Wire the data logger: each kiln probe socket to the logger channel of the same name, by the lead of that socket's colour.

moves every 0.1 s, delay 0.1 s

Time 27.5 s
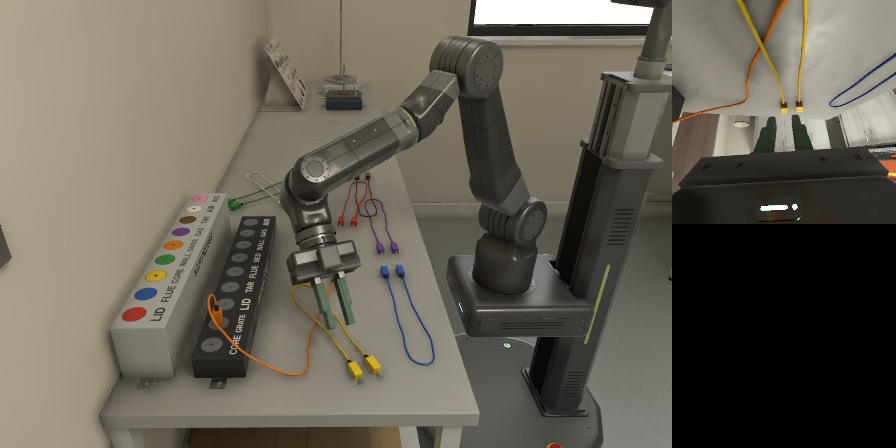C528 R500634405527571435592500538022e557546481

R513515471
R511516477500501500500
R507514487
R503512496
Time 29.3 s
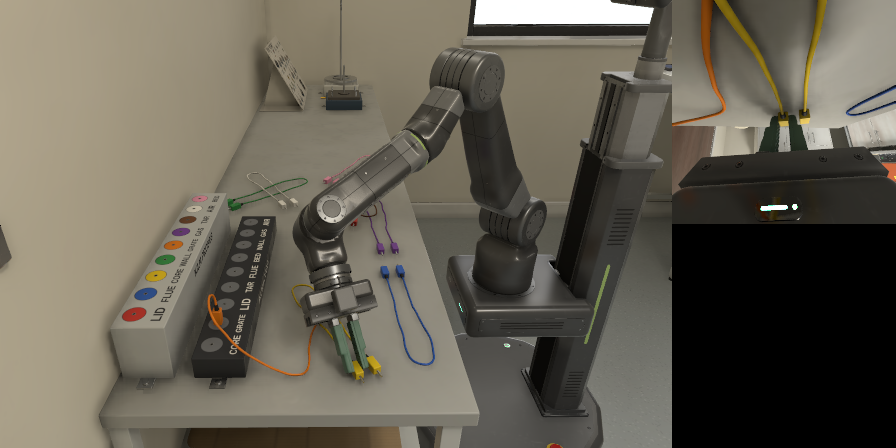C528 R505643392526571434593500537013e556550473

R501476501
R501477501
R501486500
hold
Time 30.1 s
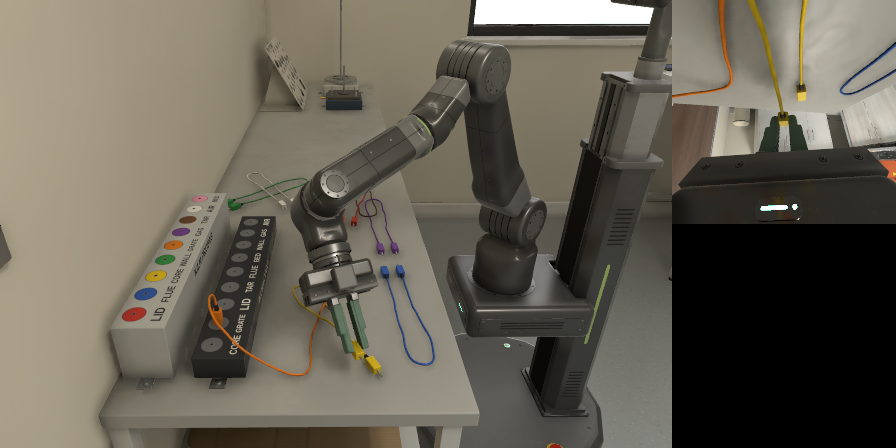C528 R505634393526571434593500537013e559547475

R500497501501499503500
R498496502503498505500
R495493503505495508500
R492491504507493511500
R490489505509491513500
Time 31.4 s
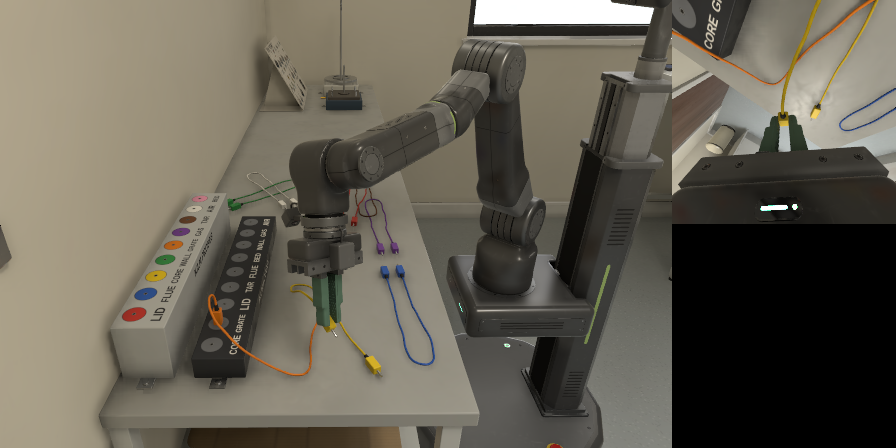C528 R494624397502594466571523567013e565546472

R483499505509491514500
R482500505509491514500
R482500505509491514500
R482499505509491514500
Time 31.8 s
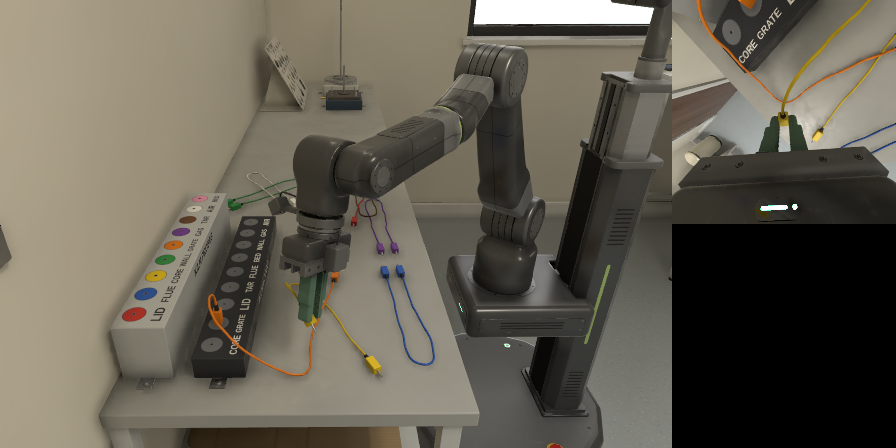C528 R486623399486597478555526579013e565547468

R482499505509491514500
R483500504510491514500
R482500504510491514500
R482499504509491514500
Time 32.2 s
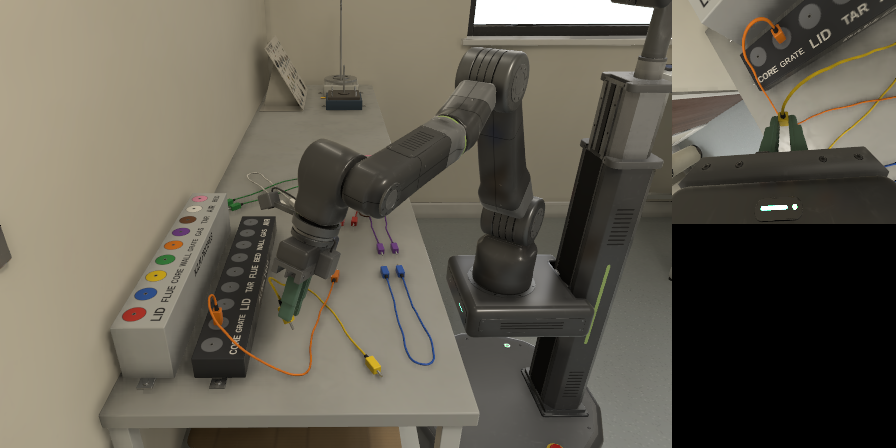C528 R478623401469594489538523589013e565549466

R482498505509491514500
R482498504509491514500
R482498504509491514500
R482498504509491514500
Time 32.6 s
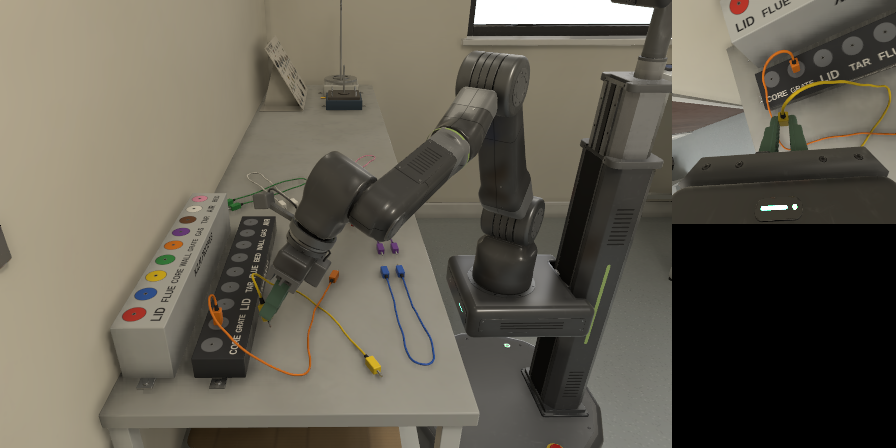C528 R470623402451587496521516596013e565550464

R482498503509491514500
R481499504508491514500
R481500504507492512500
R482504503505495508500
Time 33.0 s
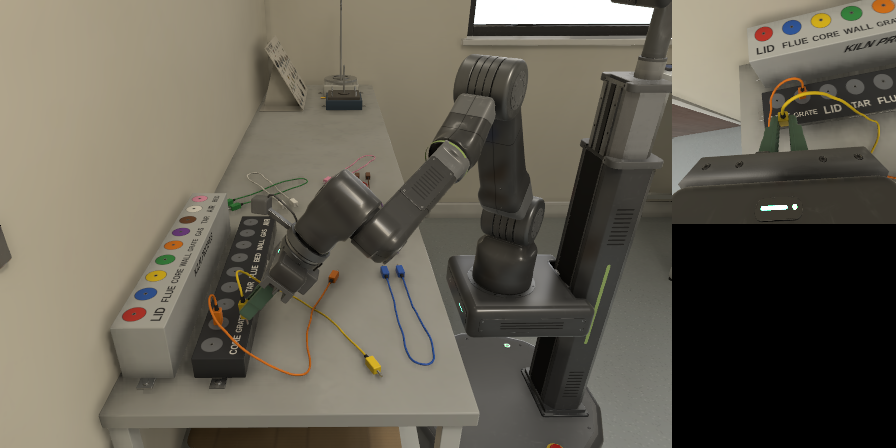C528 R462623403435576499506506600013e564551463

R484509502503497505500
R490510501
R496507501
R499503501
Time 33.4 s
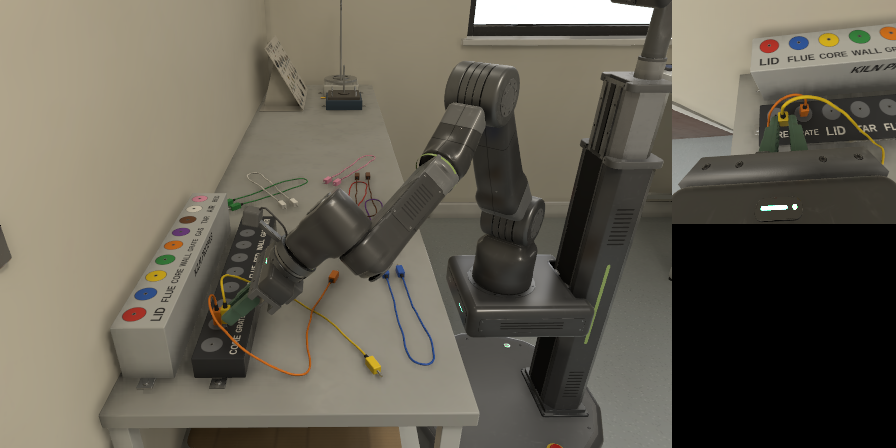C528 R455627404429570499500501600013e560554462

hold
hold
hold
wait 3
R501502502501500500500
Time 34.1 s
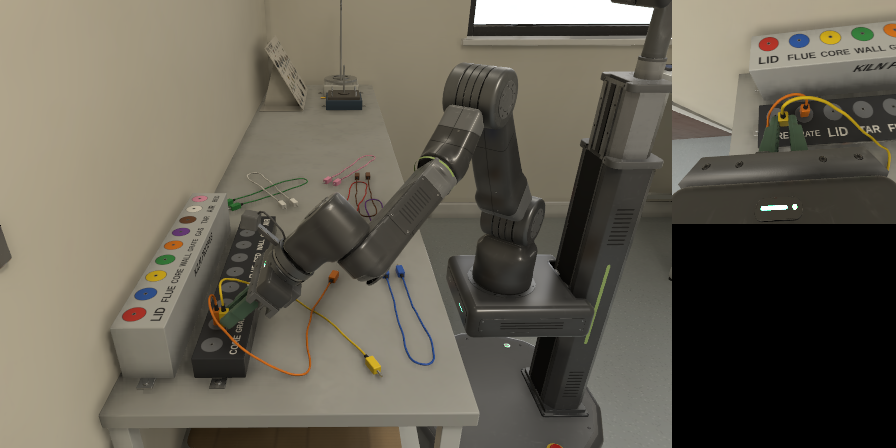C528 R454628404429570499500501600013e560554461

R500505501
R497504498
R494501495
R493499494
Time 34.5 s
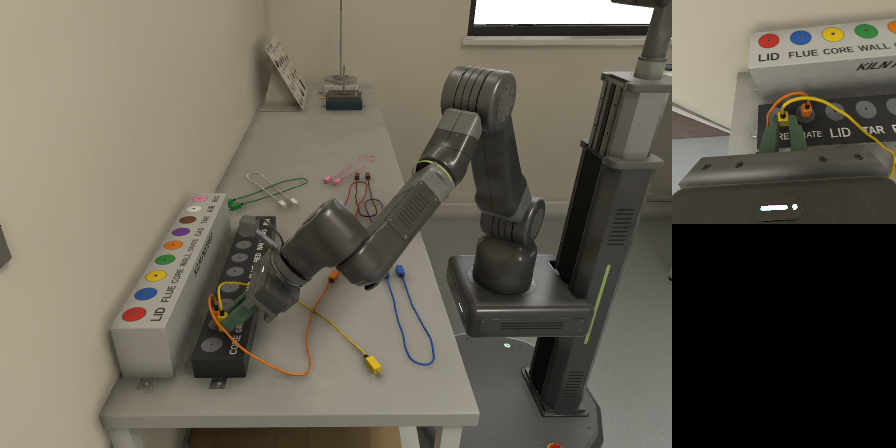C528 R453629403429570500500500600013e559555460

R493499494
R494499494
R495499495
R497498498
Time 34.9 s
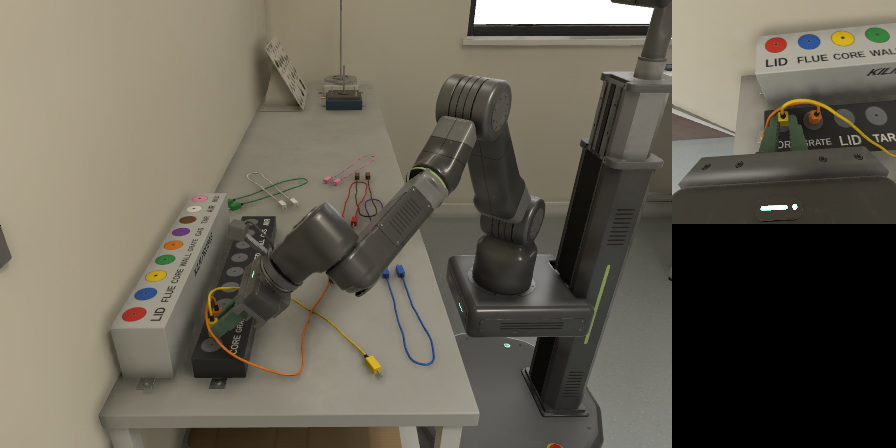C528 R450630400429570500500500600013e556558458

hold
R501501501
R501503500
R501505500
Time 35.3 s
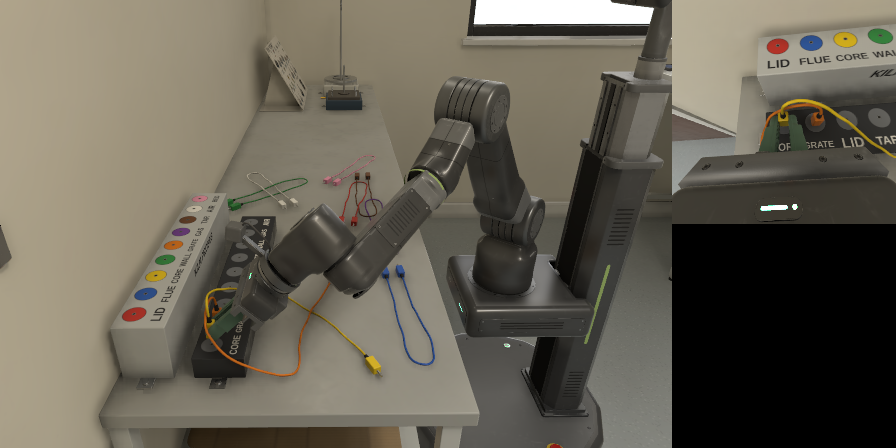C528 R449630400429570500500500600013e556559457

R501504501
R501504501
hold
hold
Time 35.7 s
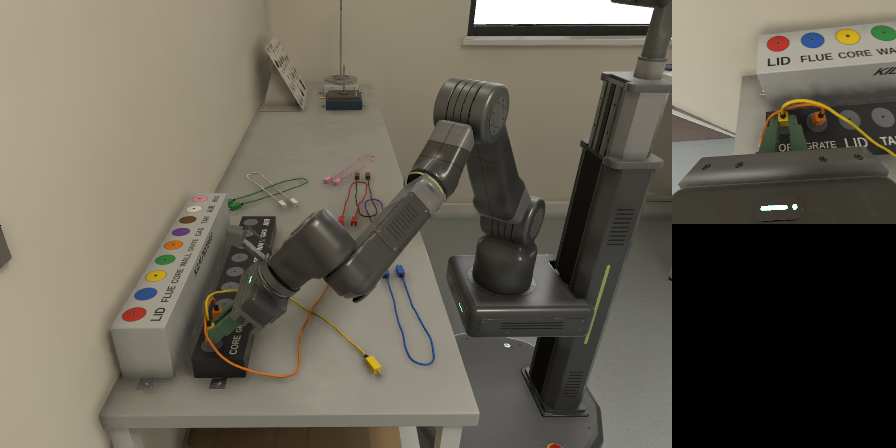C528 R449631399428570500500500600013e555559457

R501507501
R501511501500500498500
R500514501500500497500
R500515501
R500516501501500497500
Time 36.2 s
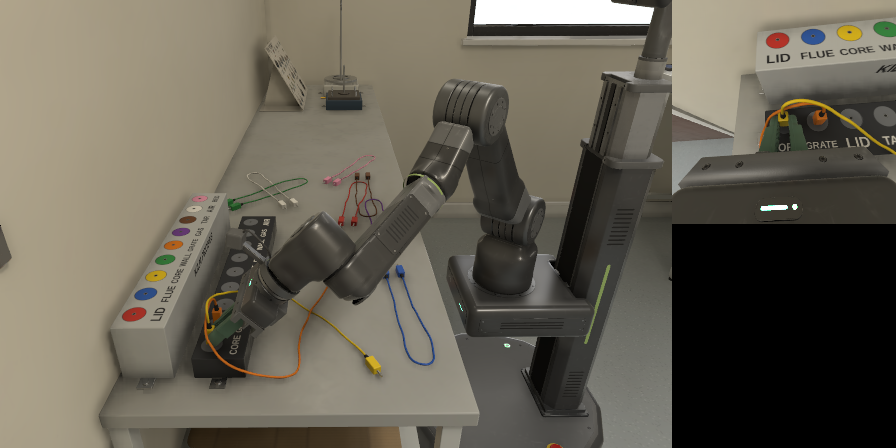C528 R449633399428570500500500600013e555560456

hold
hold
hold
R501504502500500499500
R502498502500500500500
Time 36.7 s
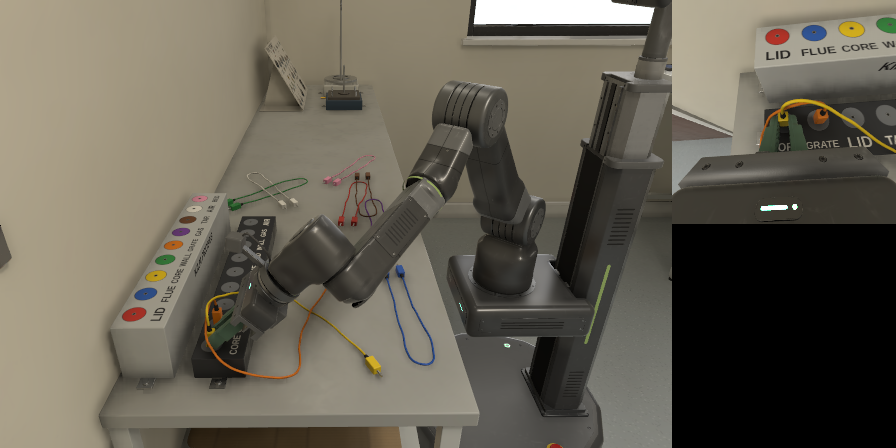C528 R449634399429570500500500600013e554561456

R502496502
hold
hold
R502496501500500501510
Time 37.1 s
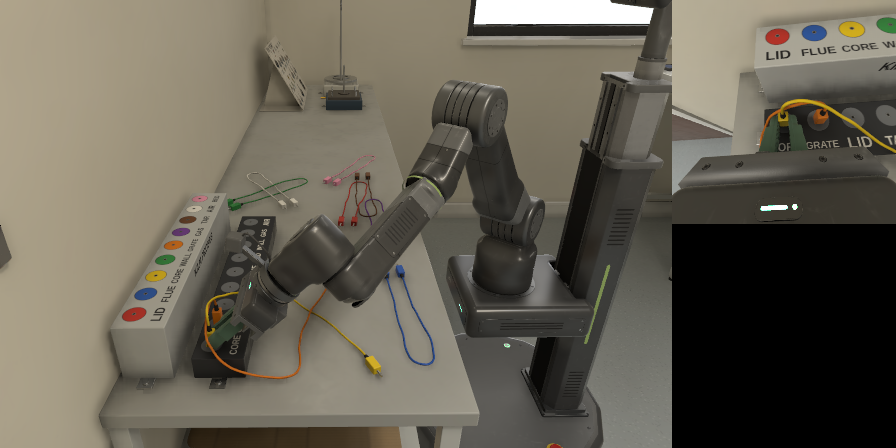C528 R449634399429570500500500600013e555560456

R502496501500500501509
hold
hold
R504497501
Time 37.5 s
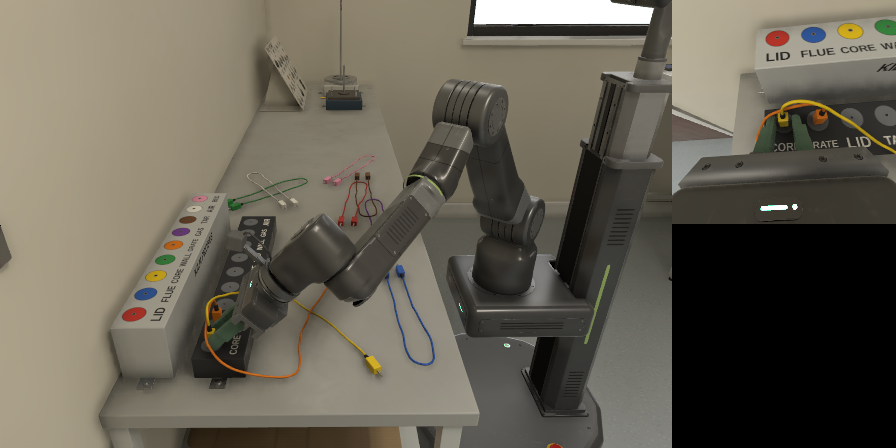C528 R449633400428570500500500600023e555560457

R508492501
R514483501500500499500
R521476502501499498500
R524476504503496496500
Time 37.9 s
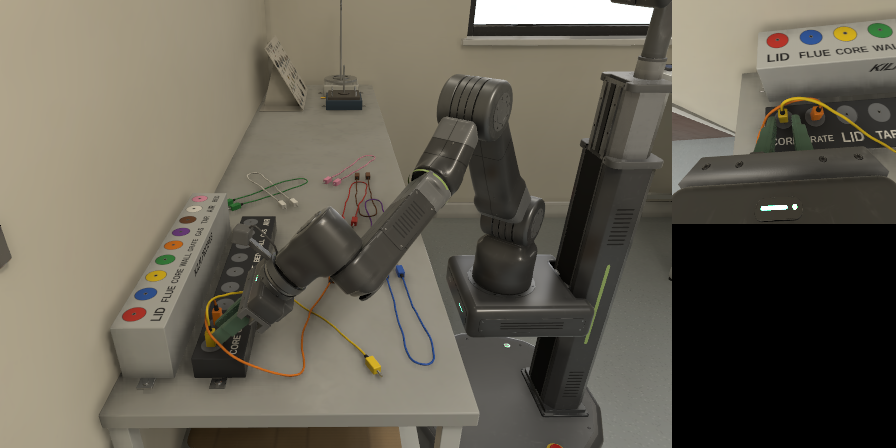C528 R452630400429570500500500600022e558557458

R523482507506494493500
R520489510508492491500
R518494512510491489500
R517497513511490488500
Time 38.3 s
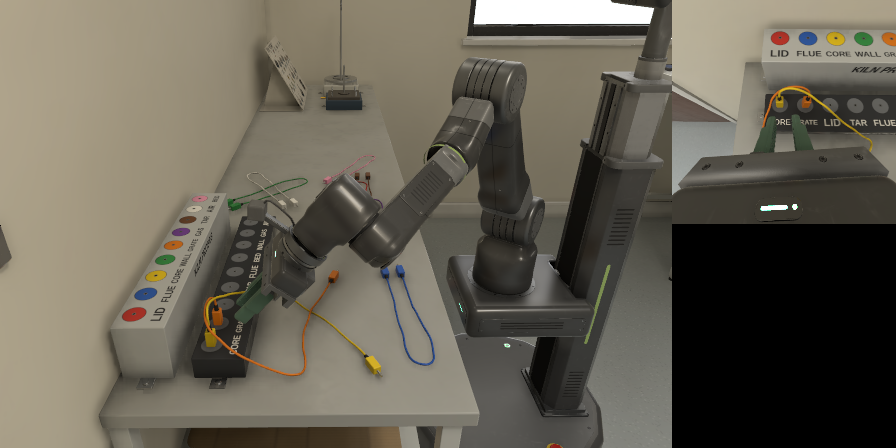C528 R462622402435576500491492599022e564551462

R516497513511490487500
R515497513510490487500
R515499514510490488500
R514500516511490488500
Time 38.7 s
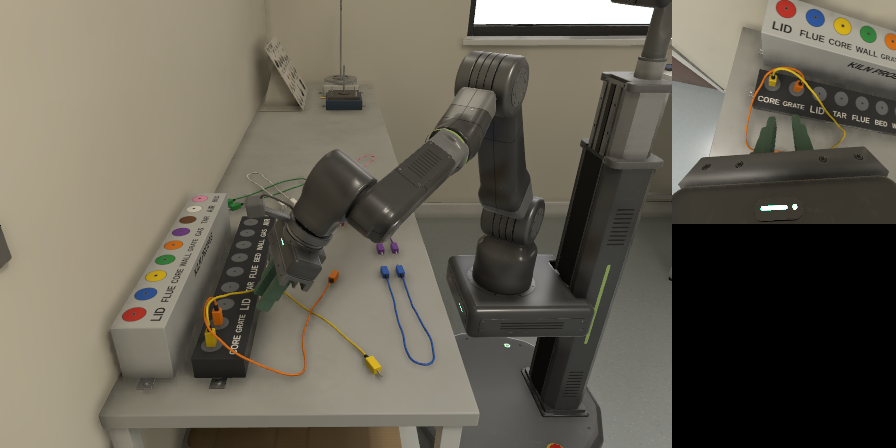C528 R469621407450587504473480594022e565550464

R513501517511490488500
R513502518510490487500
R513502518510490487500
R512501518511490488500
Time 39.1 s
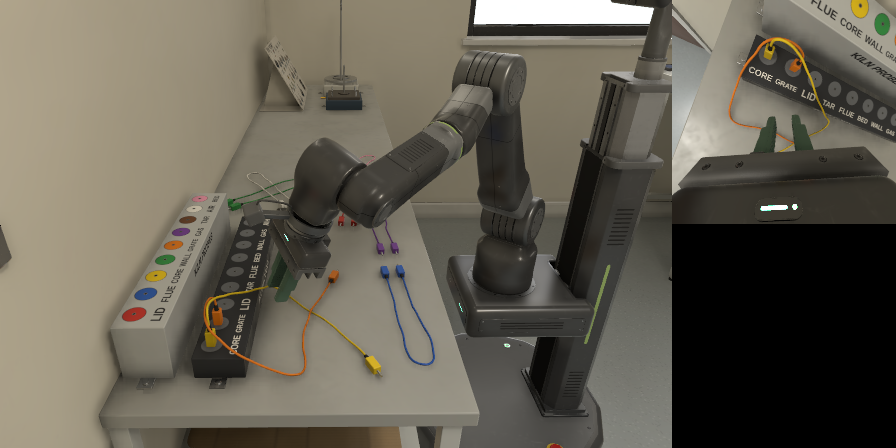C528 R474622414466593512455473585022e564550465

R512502518511490488500
R512502518511490488500
R512501518511490488500
R512501518510490488500
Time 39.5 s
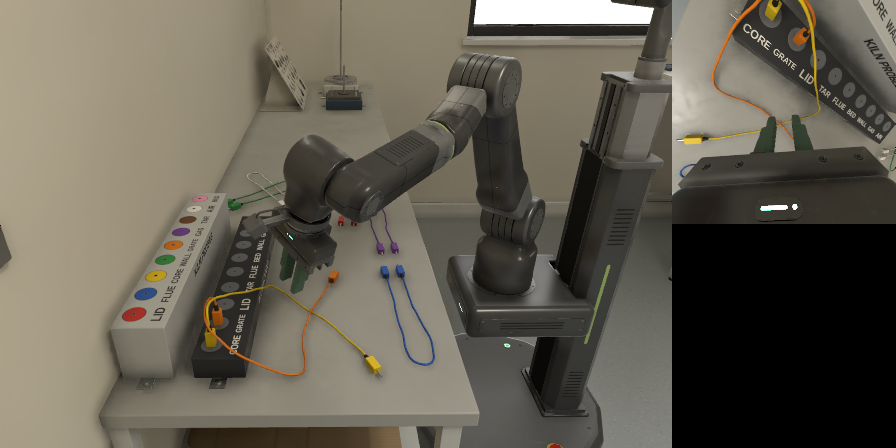C528 R479623422480595523437470572022e562551465

R512500518510490487500
R512500518511490487500
R512501518511489488500
R512501519511489488500
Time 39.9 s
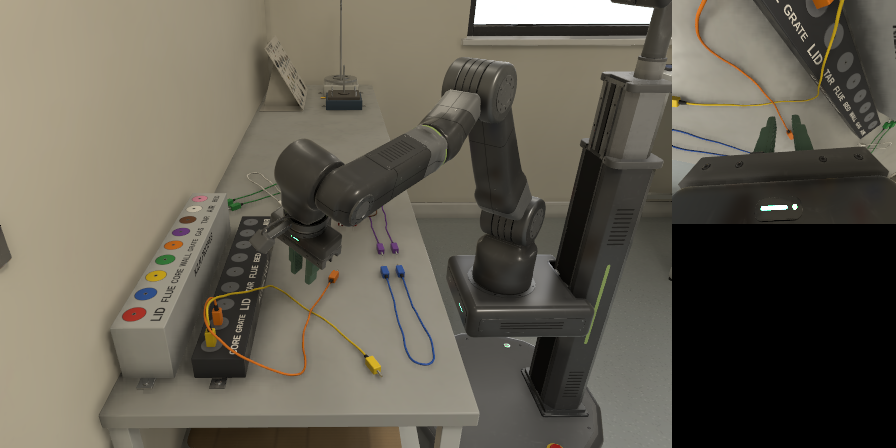C528 R484623429494593535422473556022e559553464

R512499519510490488500
R511500518510490488500
R510502517511490488500
R510505516511490488500
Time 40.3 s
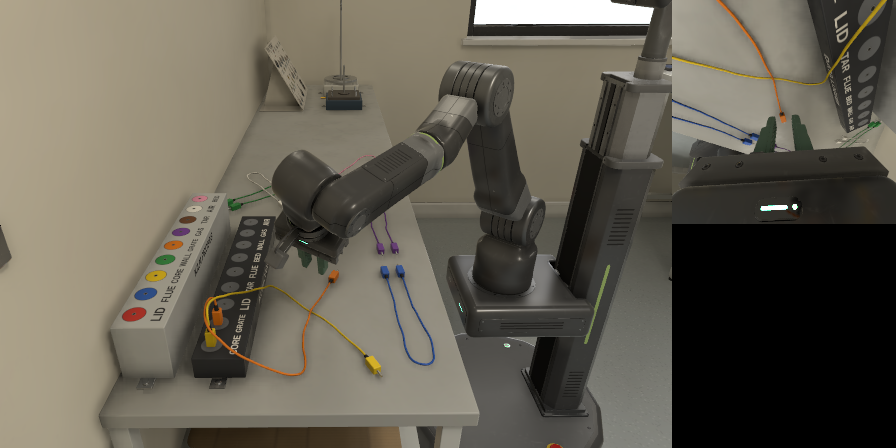C528 R489624437503587549410481539022e558554463

R509508514511490488500
R509511513510490488500
R509514513509491489500
R508514512507493492500
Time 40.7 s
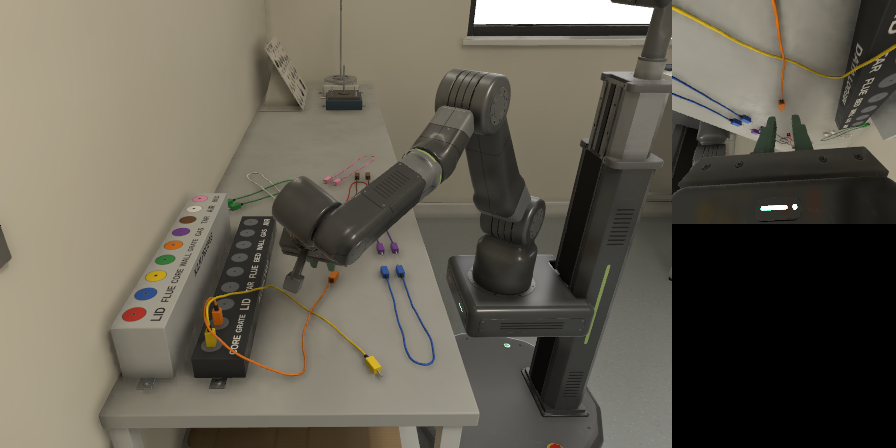C528 R492628443510577563403493523022e556557460

R507511510504496496500
R505507507502498498500
R503503503
hold
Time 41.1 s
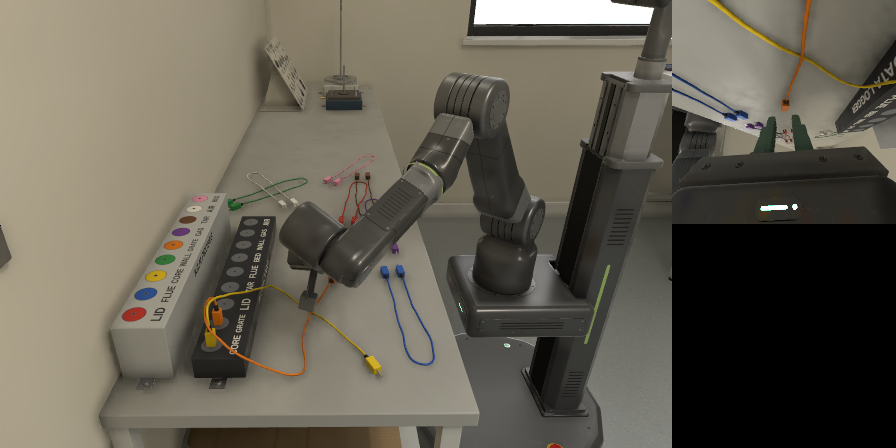C528 R495633447511571570401500515022e556558459

hold
hold
R501503509500504500500
R502507517500507500500
R503512526500511501500
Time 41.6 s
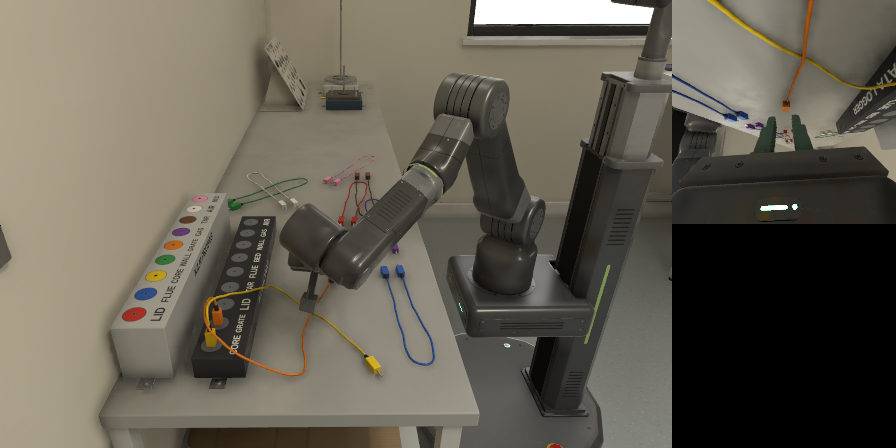C528 R495634448513571570402500517022e555558459

R504515529500512501500
R503516523500509500500
R502515512500505500500
R501512504
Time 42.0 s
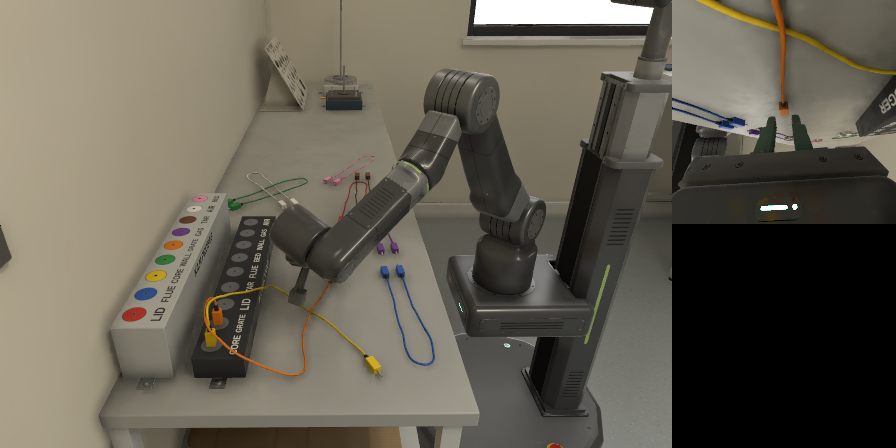C528 R496640458522571567405500532022e552557463

R501508501
R501504501
hold
hold
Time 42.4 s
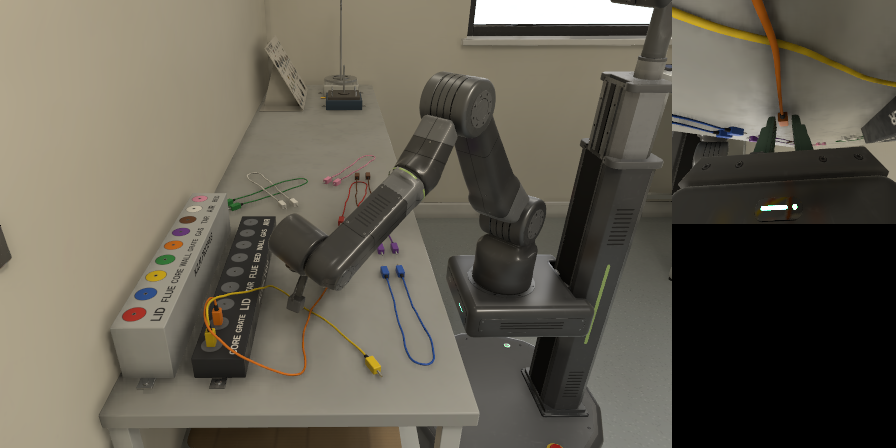C528 R496644459524571567406500534022e551558463

hold
R501499501500500500478
hold
hold
hold
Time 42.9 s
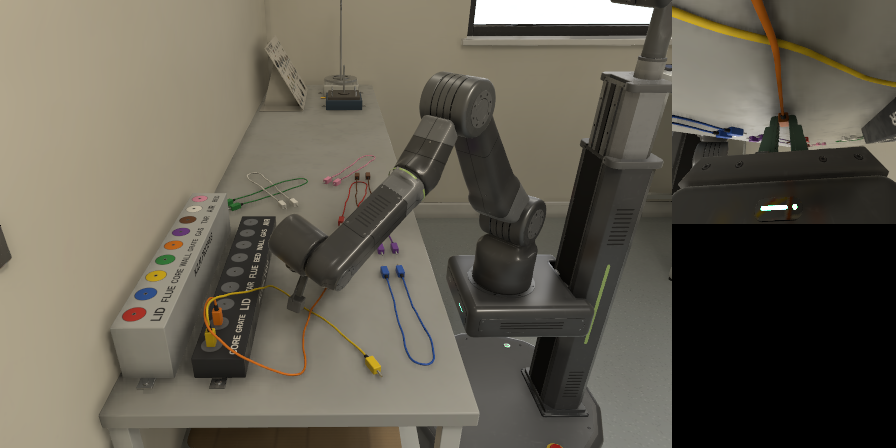C528 R496644459524571567406500533013e551558463

R501494500499500500500
R501485500498500501500
R501478500497500502500
R500476500496500501500
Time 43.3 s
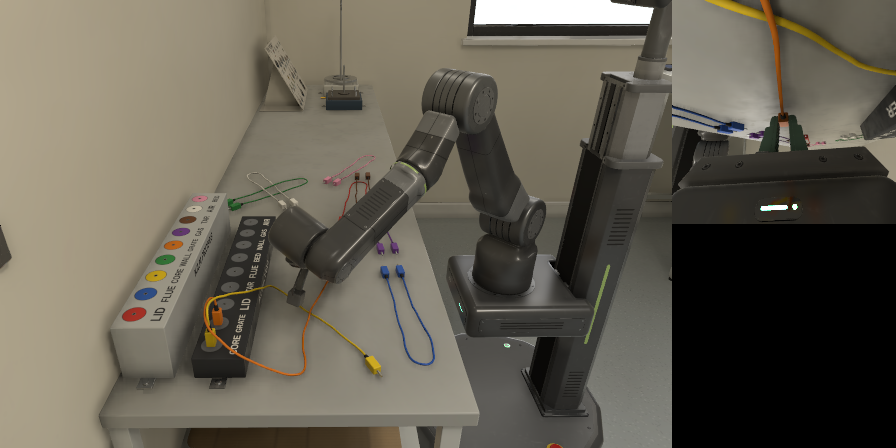C528 R497640459523572565406500533013e552557464

R500482501497500501500
R501491501
hold
hold
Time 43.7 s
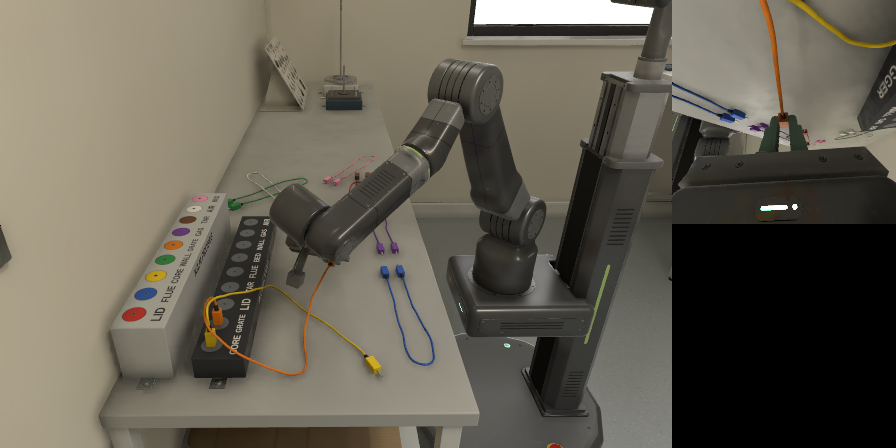C528 R497634459522574563406500534013e555554467

hold
R498497501499502502500
R494495500497504504500
R489492499494506507500
R484489498492507511500
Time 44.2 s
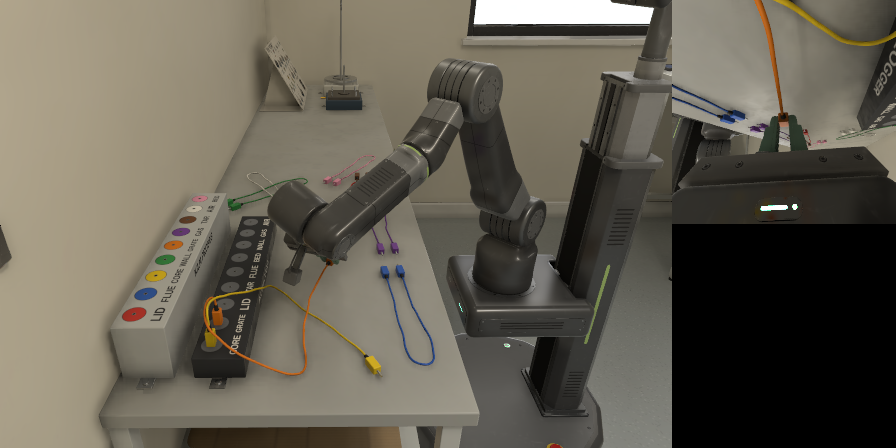C528 R495634459522576561407498536013e554553468

R482487498491509513500
R481487497491509513500
R480487497490509513500
R480486497490510514500
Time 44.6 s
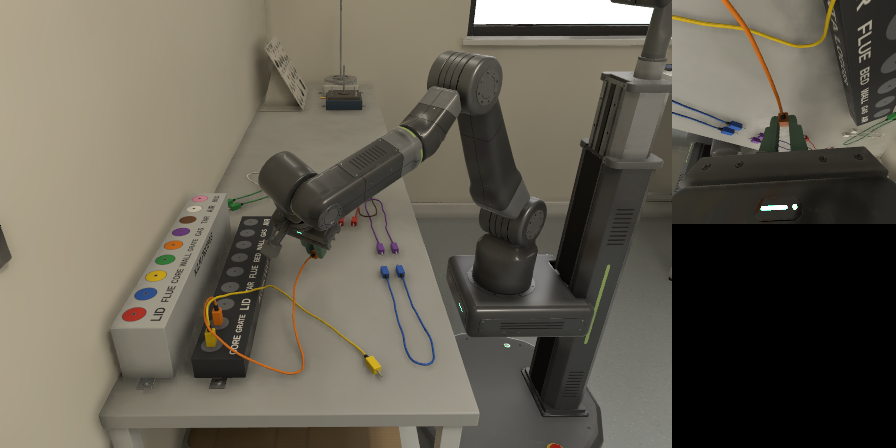C528 R487629457515586549413487548013e555551472

R480487498490510514500
R479487498491509513500
R477489498491509513500
R476492497490510514500
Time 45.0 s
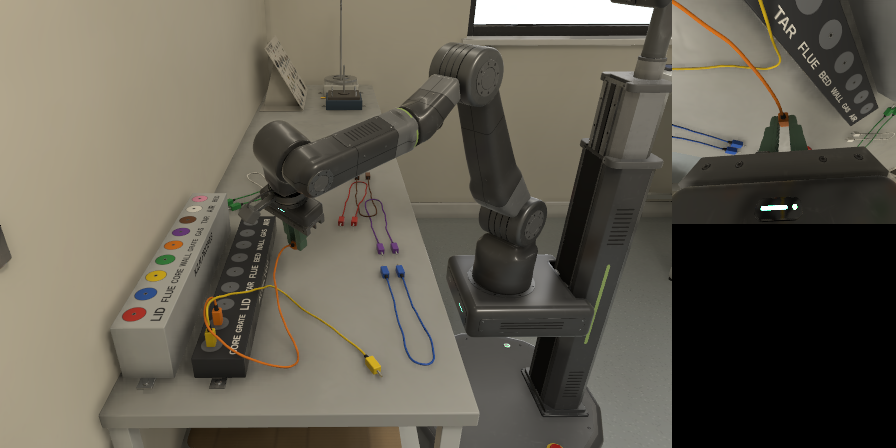C528 R478623456503594535425479563013e556548477

R476492498490510514500
R476492498491509513500
R476492498491509513500
R475493498490510514500
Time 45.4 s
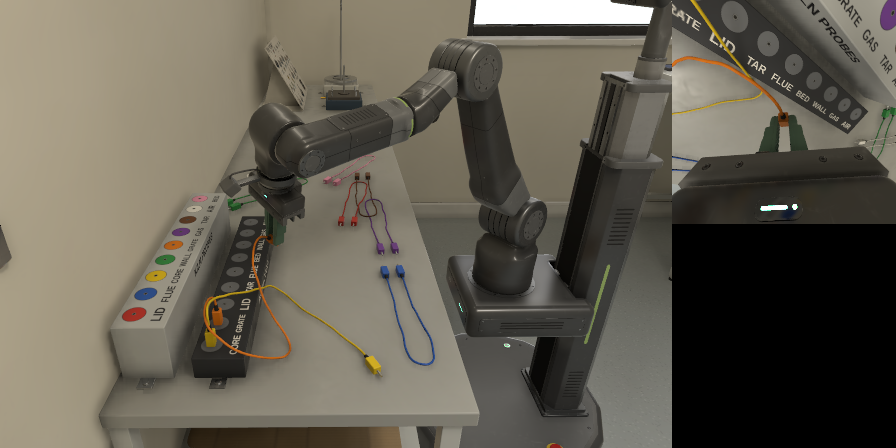C528 R467620454488597522440475576013e557547480

R475492499490510514500
R476492499491509513500
R475492498491509513500
R475492498490510514500
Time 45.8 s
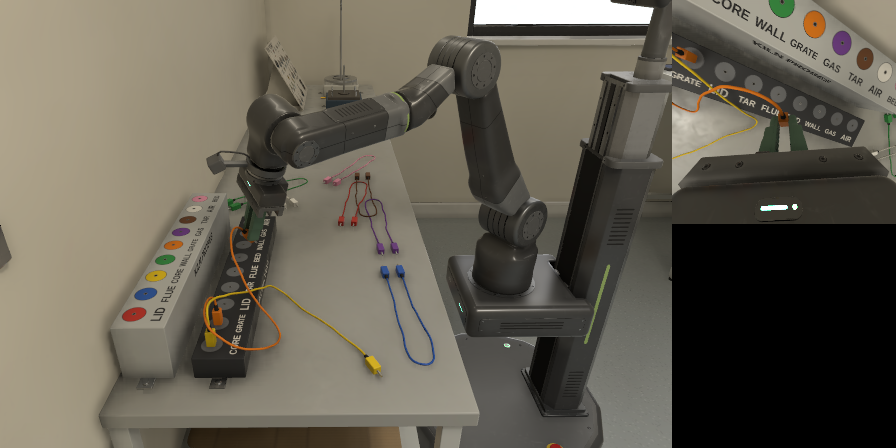C528 R456617453471595512456476587013e557546482

R475491499490510514500
R476490499490509514500
R476491499491509514500
R476491500491510514500
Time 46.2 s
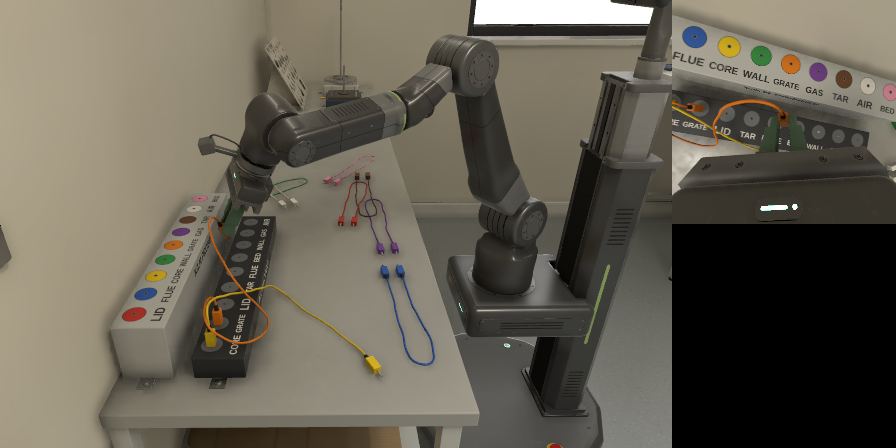C528 R445614452454589504474483595013e556546484

R475491500491510513500
R475490500490509513500
R474491499491508513500
R474493499493508511500
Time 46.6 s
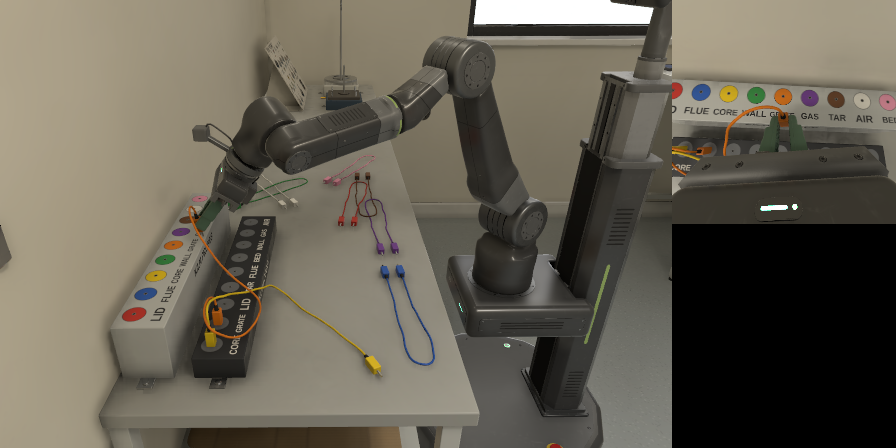C528 R434610452438578500491493599013e554546484

R477499500495506508500
R481504501497503505500
R489507501
R495507501
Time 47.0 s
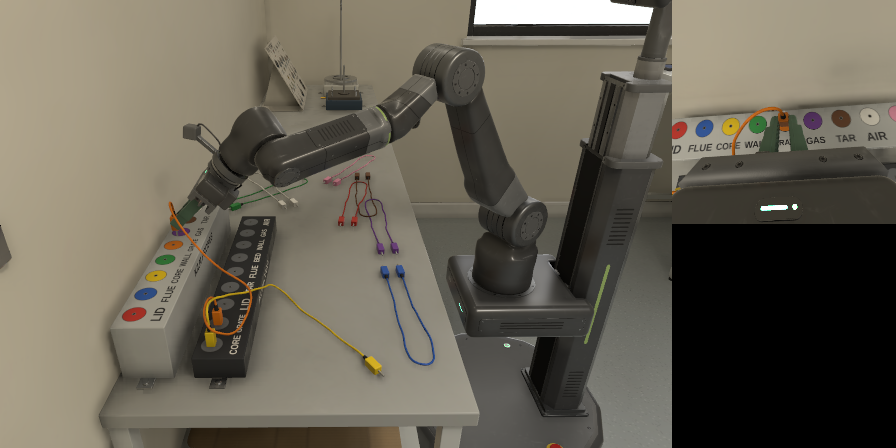C528 R423610452429570500500500600013e549550482

hold
hold
hold
hold
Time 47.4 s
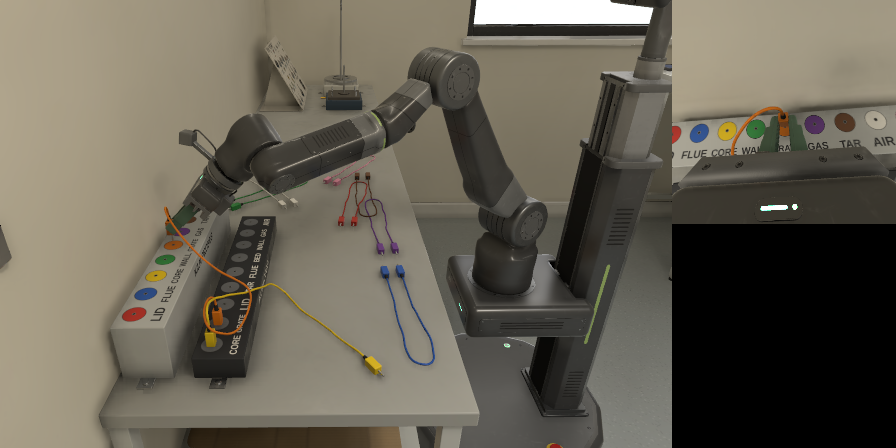C528 R422612452429570500500500600013e548551482

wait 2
R501501500
R501504500
R501506501
R501506501
R501505501
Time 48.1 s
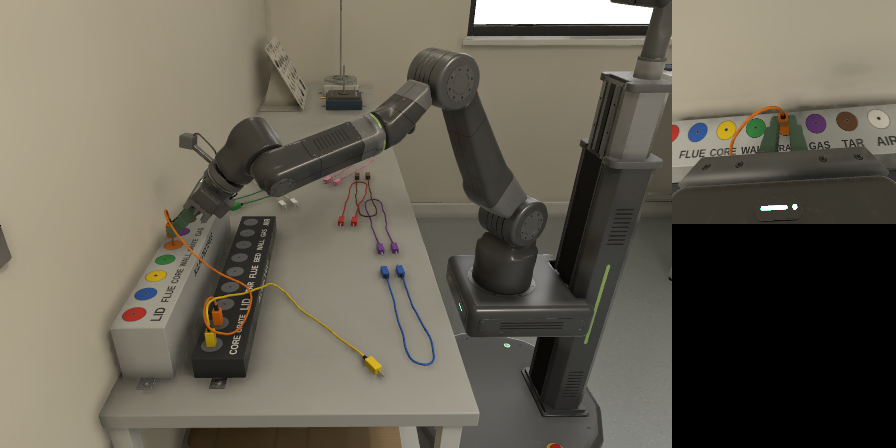C528 R422614451428570500500500600013e548551482

R501504501
R501503501
hold
hold
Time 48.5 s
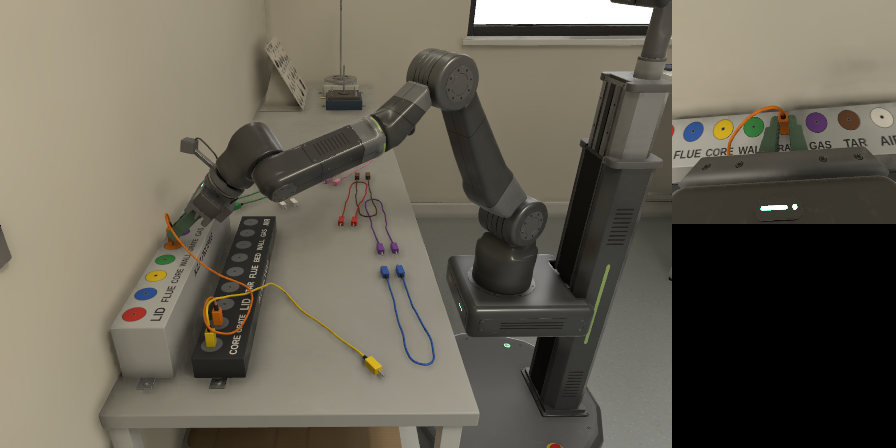C528 R422616452428569500500500600013e547551482

R501506501500500499500
R500511501500500498500
R500513501500500497500
R499515501
R499515501500500497500
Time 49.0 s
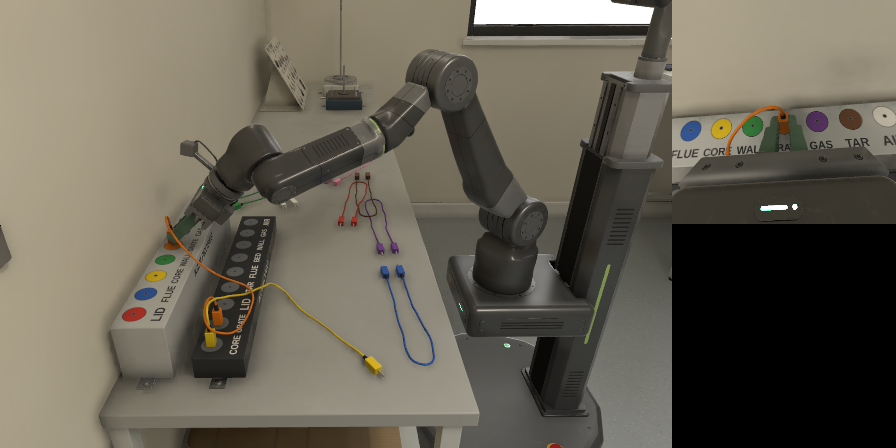C528 R422617452429570500500500600013e546552481

hold
R499512501
R500511501
R501505501500501499500
R502498501500501500500
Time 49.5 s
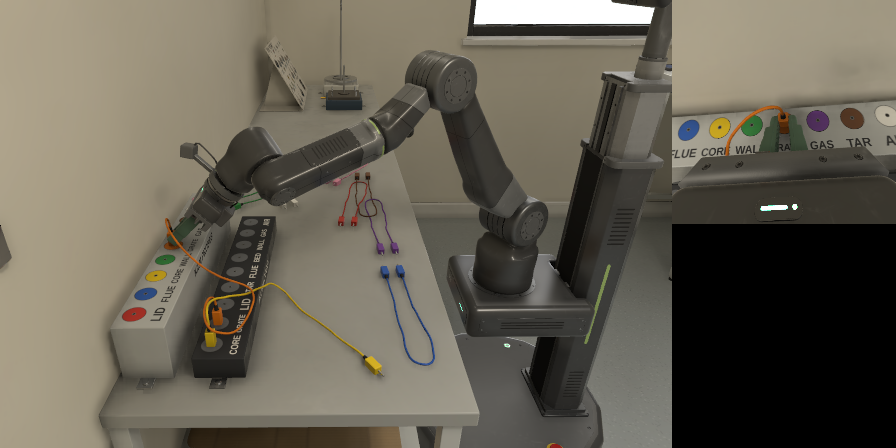C528 R422618452429570500500500600013e546552481

R502497501500500500500
hold
hold
R502497501500500500510
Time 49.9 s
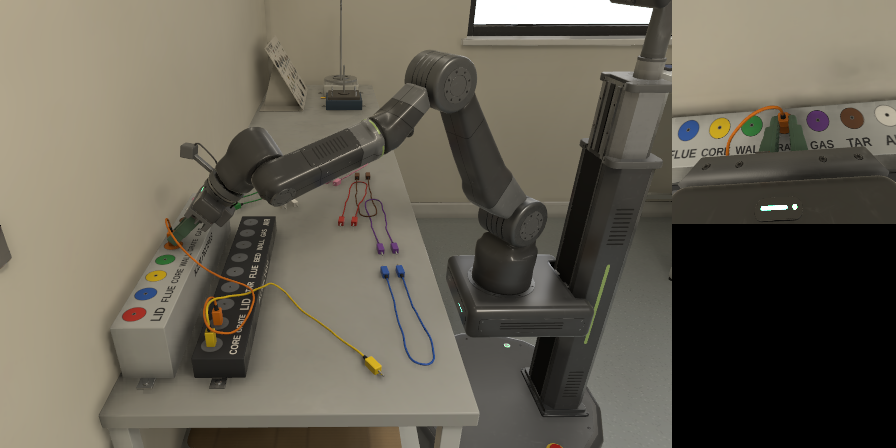C528 R422618452429570500500500600013e547552482

R502497501500500500509
hold
hold
R503497500
R507492500
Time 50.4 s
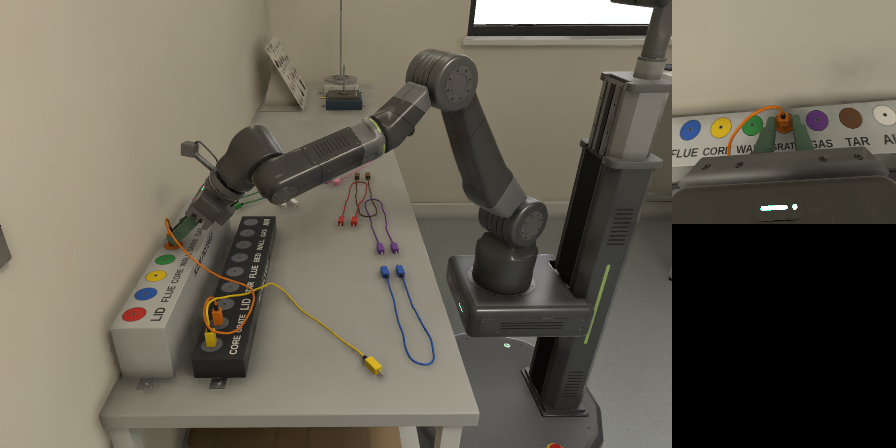C528 R422617452429570500500500600023e547552482

R514483501
R522476500499501499500
R528475498498502496500
R529481495496504492500
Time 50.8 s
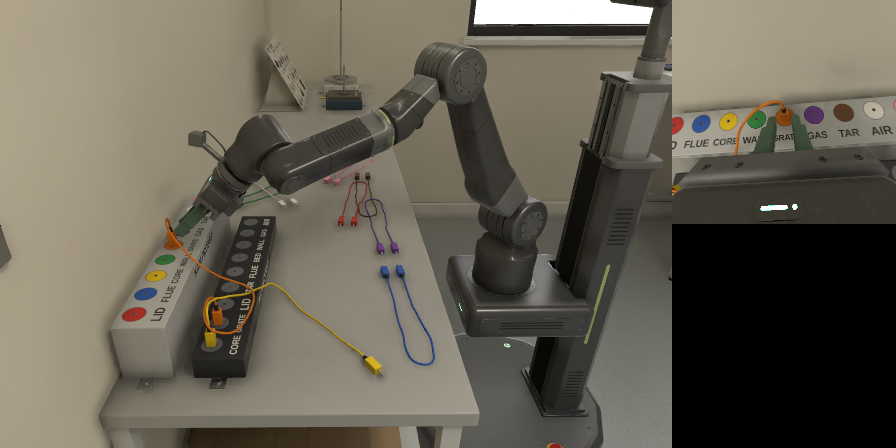C528 R427611451429571500500501600022e552548483

R529488492494506488500
R529494490493507486500
R529498489493507485500
R528502488493507484500
